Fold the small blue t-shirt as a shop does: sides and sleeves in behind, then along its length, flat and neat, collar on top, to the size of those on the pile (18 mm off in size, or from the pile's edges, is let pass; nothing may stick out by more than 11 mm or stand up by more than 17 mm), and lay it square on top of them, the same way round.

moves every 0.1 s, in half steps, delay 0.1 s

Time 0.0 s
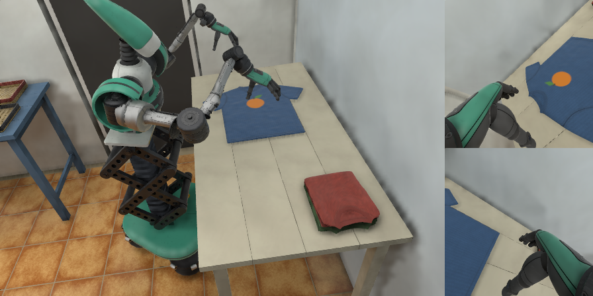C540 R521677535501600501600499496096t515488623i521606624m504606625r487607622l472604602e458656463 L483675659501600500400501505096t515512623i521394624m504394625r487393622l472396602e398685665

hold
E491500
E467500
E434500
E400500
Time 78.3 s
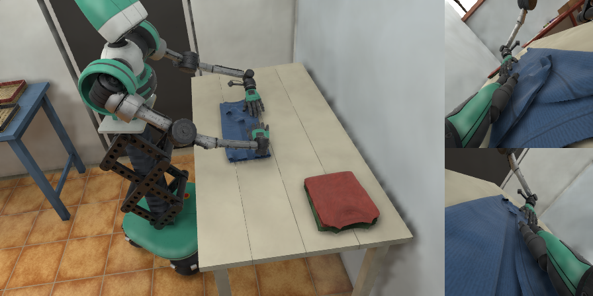C540 R513745539500592539502461592029t556604574i527643596m504653602r483645598l460624584e442677482 L511745599503592461491539592029t555396574i527355594m505348603r482355598l460378586e435680634

R493458498494498500500 L499456496506500500500i500502503e484488535
R492458494489496499500 L500458494511500501500i500500501
R490456488487496500500 L501458489513500500500m500500499
R486458483487496500500 L501458483513500500500m499500500
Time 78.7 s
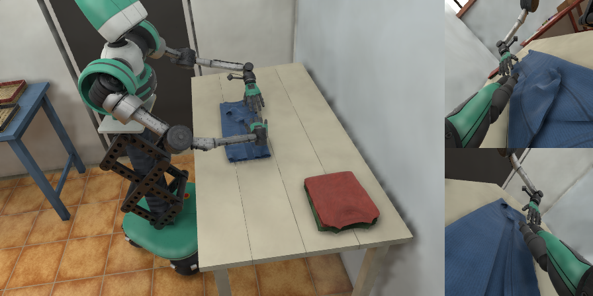C540 R511735538500595532500468595029t556604574i527643596m505653602r483645598l460624584e439677471 L511735598503595468491532594028t555396574i527356597m505349605r482355598l460378586e431677642

R482460476487496500500 L502458479511500501500m500501500
R478460471488496502500 L502458474511500503500
R476460465488494502500 L504460472513500502500m500500499
R475460462488494502500 L504460467513500500500m500495493
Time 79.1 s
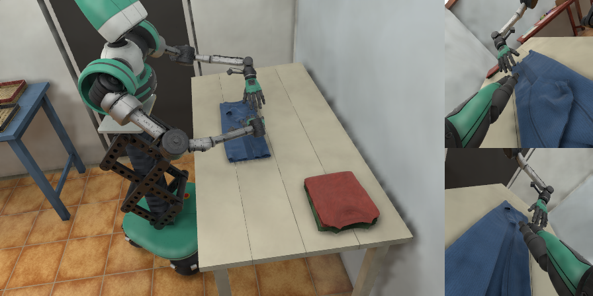C540 R507728533499597524498476597029t556604574i527643596m505653602r483645598l460624584e437676464 L511728594502597476491524597026t555396574i527356597m505353609r482355598l460378586e431675644

R475464460487496500500e489478451 L504464467511500501500
R473466460489496499500 L502468468511500501500
R480474469492496501500 L502474474509500501500
R487484479 L501482483
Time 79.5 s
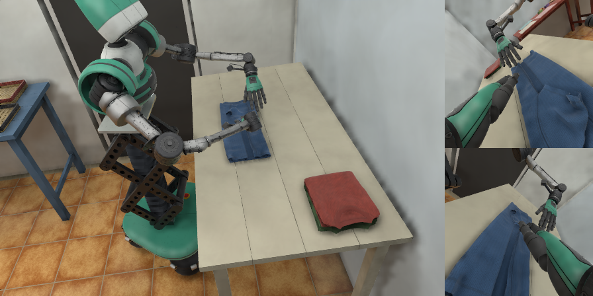C540 R502721524499599516494484599029t556604574i527643596m505653602r483645598l460624584e435672454 L512721588502599484491516598028t555396574i527356597m504350606r482355598l460378586e433673644

R493492490 L499492492502500499500
hold
hold
hold
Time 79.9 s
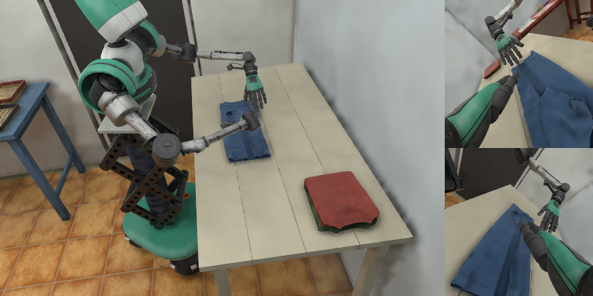C540 R500719522499599515494485599029t556604574i527643596m505653602r483645598l460624584e434671451 L512719586502599486491514599028t555396574i527356597m504350606r482355598l460378586e434672644

Lt503502501i500502502
Lt519519511i498510510m500502501r501502502
Lt522547530i496520518m500518512r502509509l502503503
Lt500575544i495527521m500534517r503522517l505506508
Lt456589540i496526516m500536513r504526518l509513513
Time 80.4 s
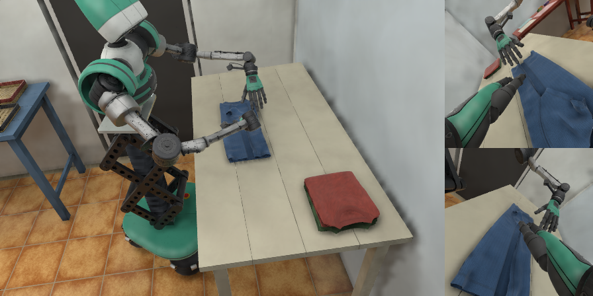C540 R501719522499599515494485599029t556604574i527643596m505653602r483645598l460624584e434671451 L512719586502599486491514599038t573414586i525366607m504355612r483358601l461378586e434672644

Lt445570522m499522506r503526514l509514512
Lt455542504i500509504m499511502r502517507l505509507
Lt479519497r501510503l502504503
R500500500498500501500 Lt490508498l501503502
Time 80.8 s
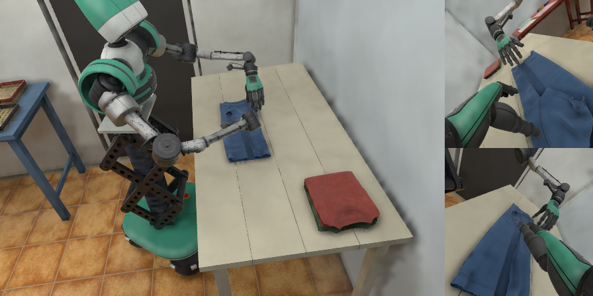C540 R501719522499599515494485599029t556604574i527643596m505653602r483645598l460624584e434671451 L512719586502599486491514599096t521507625i521395625m504392626r487391621l470393600e434672644

Rt503498501i500498502m500500501l500500499 Lt496503499l502503502
Rt519481512i498492510m500494507r500498502 Ll501502501
Rt521453530i496478520m499483514r501491509l502497503 Ll501501501
Rt499425544i495468523m499467519r503478517l505493508
